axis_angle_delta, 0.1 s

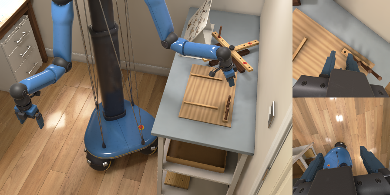R 377 -513 978, 0 0 -100, -62 -79 0, 94. L 470 545 959, 6 34 -94, 98 -19 -1, 30. Base. Camera 1509 -334 2229, -64 23 -73, 36 93 -1

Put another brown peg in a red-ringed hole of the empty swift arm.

right position: 0.0 0.0 0.0
left position: 3.4 -1.6 -0.4; rotation: -0.05 -0.04 -1.00 8.5
base: 0.0 0.0 0.0
